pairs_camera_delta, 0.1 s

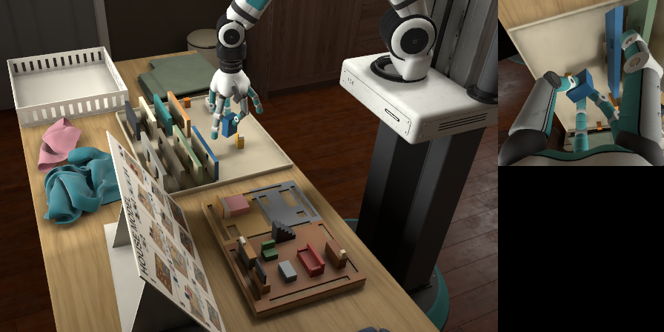R -53 -131 1401, -4 79 61, -75 -42 51, 20, tips 0 -19 146, 89 -29 145, 10 14 146, -10 14 146, -90 -29 145. Base. Camera 867, 3 -80 -60

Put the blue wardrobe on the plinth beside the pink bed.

position x=+2 y=+39 z=-52 rotation rx=-0.3 ry=-9.5 rz=-7.3 grip=-15 thumb thumb_x=+0 thumb_y=+9 thumb_z=-5 index index_x=+0 index_y=+0 index_z=+0 middle middle_x=-1 middle_y=-8 middle_z=-4 ring ring_x=+1 ring_y=-7 ring_z=-3 little little_x=+0 little_y=+0 little_z=+0 | base forward=+0 left=+0 turn_left=+0.0
